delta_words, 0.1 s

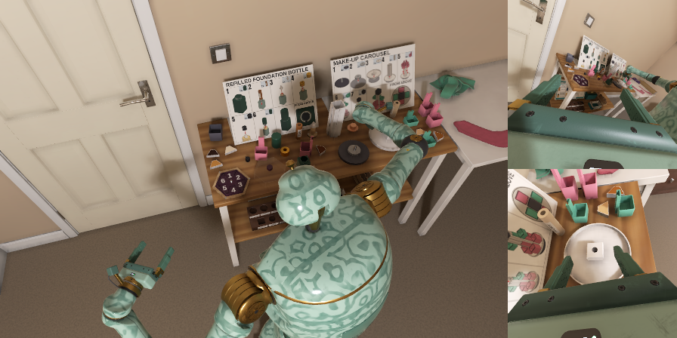R 536 1241 1140, 66 70 28, 41 -1 -91, 76. L -364 1076 488, 37 7 93, 89 -31 -33, 110. Base. Camera 1338, -4 80 59, 100 5 0

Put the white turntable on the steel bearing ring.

R right 15 down 7 away 9 tipaway 1 cw 7 tipright 1 L right 0 B500500500
